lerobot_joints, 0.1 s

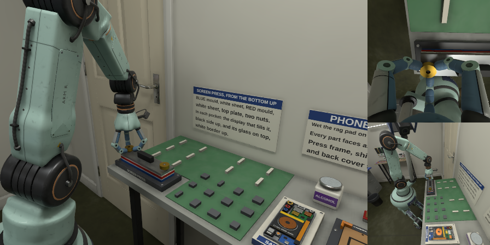R joints -60 -3 131 -15 47 155, 165 272 42, 0 0 -100, 7 -100 0, 26, tips 0 -23 132, 18 10 133, -16 12 133. Torso joints 106. Base. Camera 147 -530 422, 25 91 -33, 96 -27 0
{"j1.pos": -59.8, "j2.pos": -3.1, "j3.pos": 130.8, "j4.pos": -14.8, "j5.pos": 46.9, "j6.pos": 155.5, "grip.pos": 19, "thumb_x.pos": 0.0, "thumb_y.pos": -22.6, "thumb_z.pos": 132.0, "index_x.pos": 18.2, "index_y.pos": 10.3, "index_z.pos": 132.9, "middle_x.pos": -15.8, "middle_y.pos": 12.3, "middle_z.pos": 132.6, "t1.pos": 105.7, "forward.pos": 0.0, "left.pos": 0.0, "turn_left.pos": 0.0}

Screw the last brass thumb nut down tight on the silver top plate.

{"j1.pos": -60.1, "j2.pos": -3.2, "j3.pos": 130.8, "j4.pos": -14.8, "j5.pos": 47.0, "j6.pos": 167.6, "grip.pos": 22, "thumb_x.pos": 0.0, "thumb_y.pos": -25.3, "thumb_z.pos": 132.0, "index_x.pos": 20.2, "index_y.pos": 12.4, "index_z.pos": 132.9, "middle_x.pos": -18.9, "middle_y.pos": 14.4, "middle_z.pos": 132.6, "t1.pos": 105.7, "forward.pos": 0.1, "left.pos": 0.0, "turn_left.pos": 0.0}
